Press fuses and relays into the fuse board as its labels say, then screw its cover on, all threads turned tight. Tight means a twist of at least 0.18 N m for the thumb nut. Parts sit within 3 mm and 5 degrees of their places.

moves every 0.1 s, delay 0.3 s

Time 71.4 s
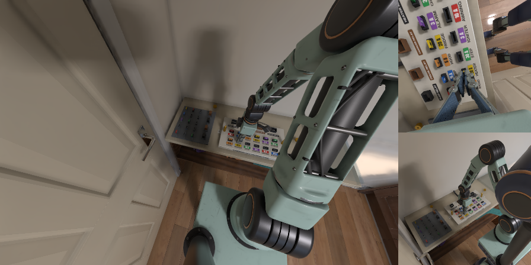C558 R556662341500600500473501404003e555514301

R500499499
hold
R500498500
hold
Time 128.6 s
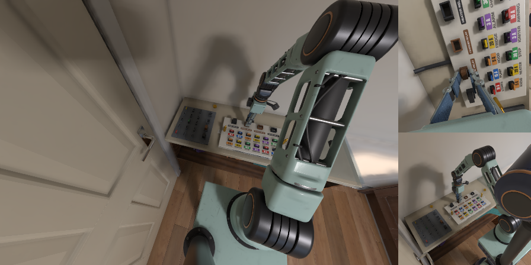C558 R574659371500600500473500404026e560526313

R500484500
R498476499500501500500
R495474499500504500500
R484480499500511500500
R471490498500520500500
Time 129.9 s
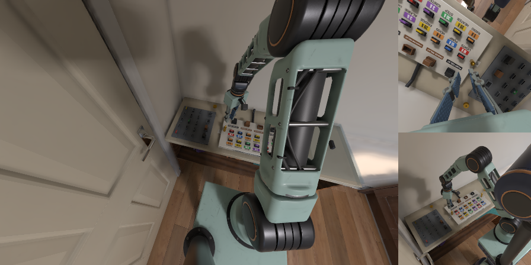C558 R537647368500600500407500463026e532516305

R459510496500530501500
R472517497500521501500
R486519499500511501500
R495515500
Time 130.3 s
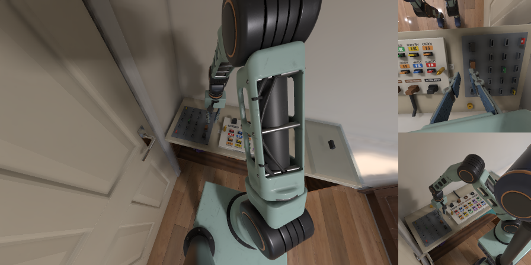C558 R514649366500600500401500517026e517518304

R500508500
R500503500500500500500
hold
hold
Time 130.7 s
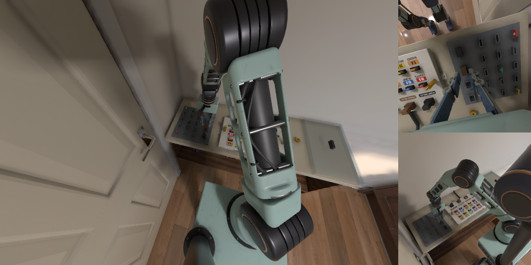C558 R510655365500600500403500526026e514521306

hold
R500506499
R500513498500501500500
R500516499
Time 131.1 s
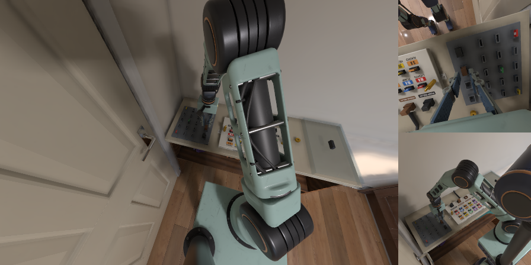C558 R510656365500600500404500526026e513522306

R500513500
R501507500
R501503500
hold
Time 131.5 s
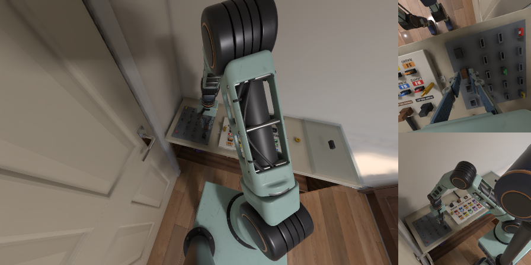C558 R510661365500600500404500527026e513524309

hold
R500500500500500500474
hold
hold
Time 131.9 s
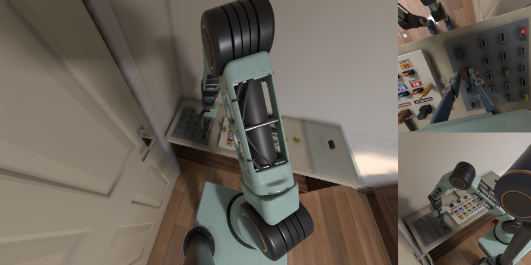C558 R510662365500600500404500527026e513525309

hold
hold
hold
hold
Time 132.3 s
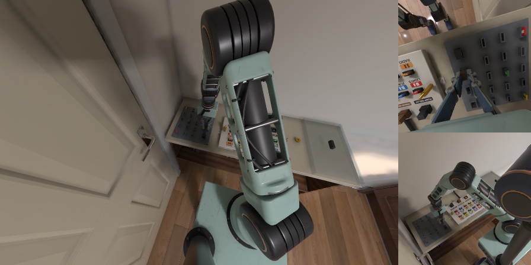C558 R510662365500600500404500527014e513525309

hold
R500492500
R501483500500499500500
R508471500500496500500
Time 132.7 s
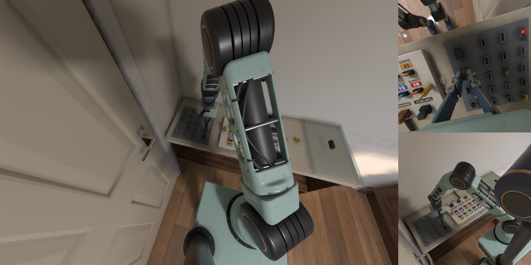C558 R510662365500600500404500527014e513525309

R518463500500490500500
R536462501500481500500
R551469501499473500500
R563482501499466500500
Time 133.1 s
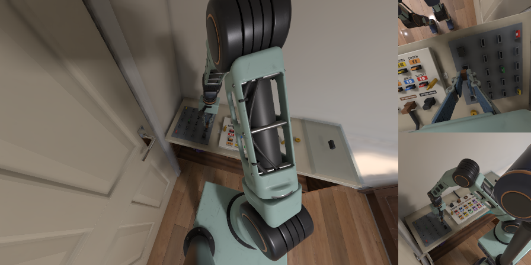C558 R514650365500600501402500520014e517518304

R569493501500462500500e538495501
R571499501500461500500e537500504
R571500501500461499500
R572500501500461499500
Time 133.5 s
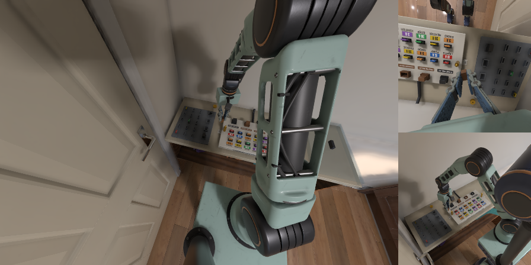C558 R539642365499600500404500473014e533513301

R570500501500462500500
R569503500500462500500
R564508500501465500500
R550518500501472499500
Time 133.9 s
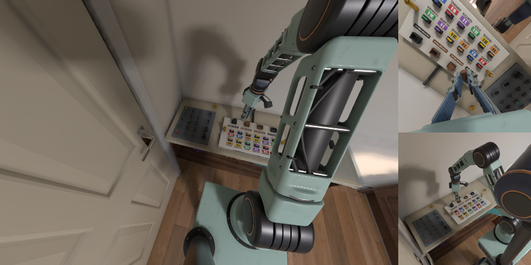C558 R570642365500600500434499425014e551515303

R534526500501481499500
R516524501500490499500
R506518501500496499500
R500509500
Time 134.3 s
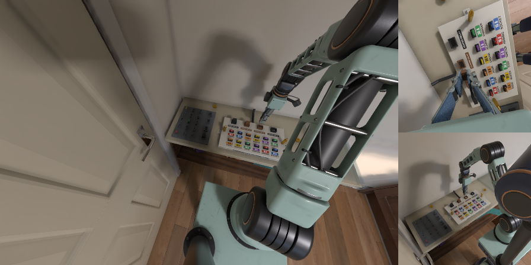C558 R591649365499600500470500405014e566521305

hold
hold
hold
hold
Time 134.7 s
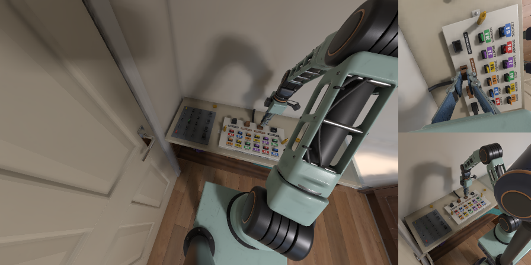C558 R593654365500600500473500404014e568524308

R500502501
R500504501
R500507500
R500508500
R500508500
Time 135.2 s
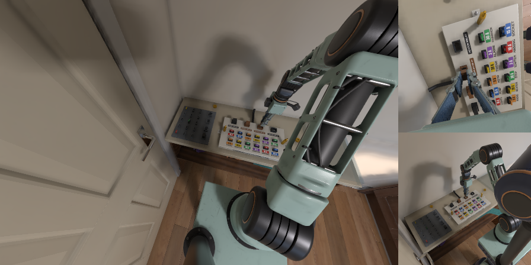C558 R593654366500600500473500404014e568524308

R500509499
R500514499
R500519499
R499518499
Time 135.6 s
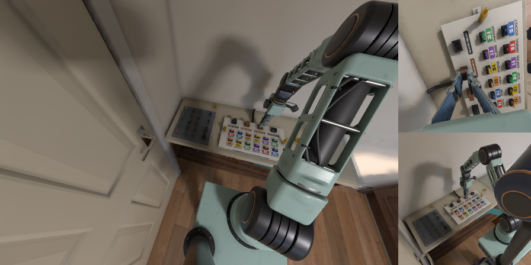C558 R593657366500600500473500404014e568526310

R500519499
hold
R500515500
R500508500
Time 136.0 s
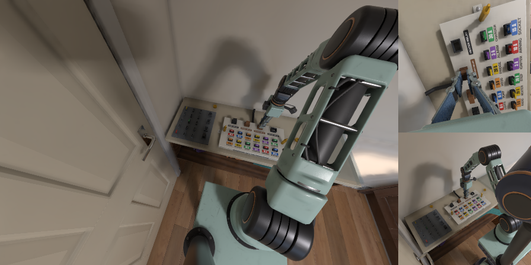C558 R594659367501600501473501404014e569527311

R500501500
R500499500
R500498500
R500497500
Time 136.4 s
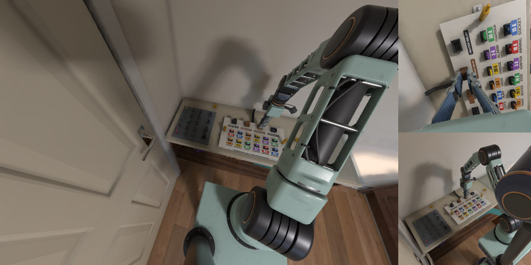C558 R593659366500600500473500404014e569527310

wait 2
R500499499500500501512
hold
R500500500
hold
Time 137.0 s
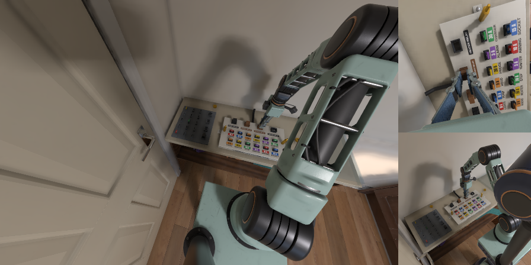C558 R593659366500600500473500404015e569527310

hold
hold
hold
hold
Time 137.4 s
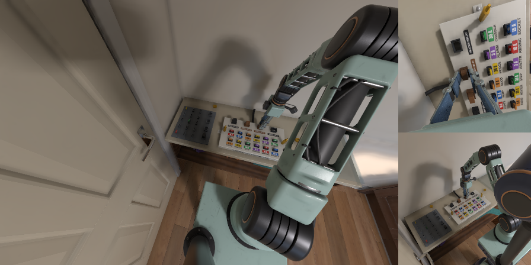C558 R593659366499600500473500404026e569527310

R500493499e494495498
R499484499
R498475500500501499500
R494473500500503499500
R482480497500509500500
R467489494500516500500
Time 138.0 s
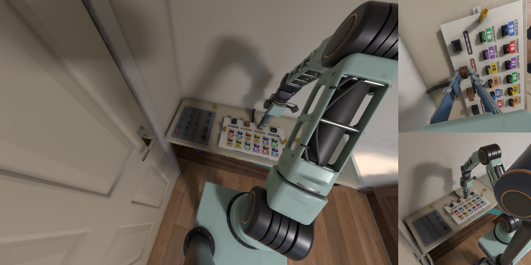C558 R593655365500600500473500404026e567523308

R450496492499525500500
R439499490499531500500
R433500488500535500500
R432500488500536500500
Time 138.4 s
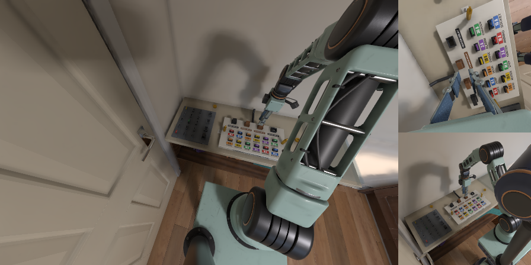C558 R583647364500600501456501410026e557517304

R430500488500536501500
R432500488499535501500
R431500488499536501500
R433500488500535500500
